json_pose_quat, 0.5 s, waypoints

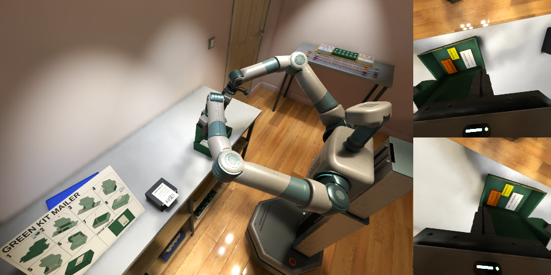R 725 -120 1046, 22 2 -98, -13 99 -1, 2. L 724 115 1046, 22 -2 -98, 12 99 1, 2. Base. Camera 339 799 1845, 32 -60 -73, -86 -51 4
{"right": {"position": [0.725, -0.120, 1.046], "rotation": [0.111, -0.067, 0.992, 0.002], "gripper": 0.002}, "left": {"position": [0.724, 0.115, 1.046], "rotation": [0.111, 0.060, 0.992, -0.001], "gripper": 0.002}, "base": [0.000, 0.000, 0.000]}

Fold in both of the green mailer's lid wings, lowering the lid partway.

{"right": {"position": [0.687, -0.106, 1.012], "rotation": [0.298, 0.059, 0.953, 0.007], "gripper": 0.003}, "left": {"position": [0.686, 0.101, 1.013], "rotation": [0.300, -0.063, 0.952, -0.007], "gripper": 0.003}}
